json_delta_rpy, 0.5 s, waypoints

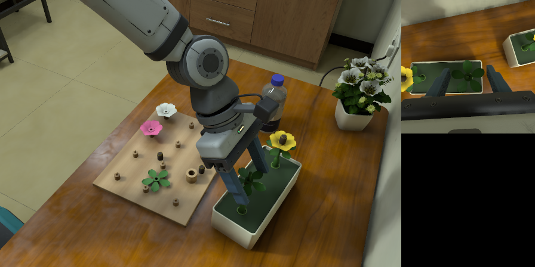R 681 377 151, 52 3 -86, 5 -100 0, 66. Camera 803 25 631, -38 58 -72, 81 58 4

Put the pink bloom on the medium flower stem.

{"arm": {"position": {"x": -10.0, "y": 2.9, "z": 30.1}, "rotation": {"roll": 0.2, "pitch": -0.2, "yaw": 2.5}}}
